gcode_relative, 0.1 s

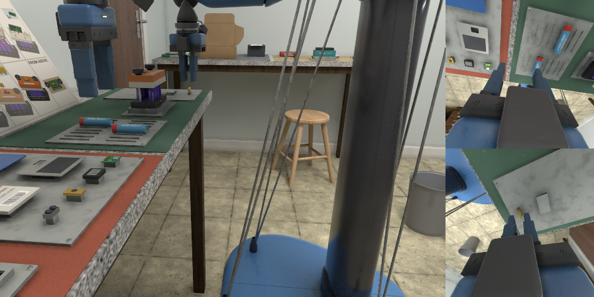R 364 -186 856, -1 0 -100, 99 -17 -1, 19. L 423 273 906, 0 0 -100, 1 -100 0, 58. Base. Camera 156 806 1001, 10 -93 -35, -99 -11 0

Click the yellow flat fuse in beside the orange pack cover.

T1 G91 G1 X-0.3 Y0.1 Z-2.7 A0.1 B-0.2 C1.1 S18.6
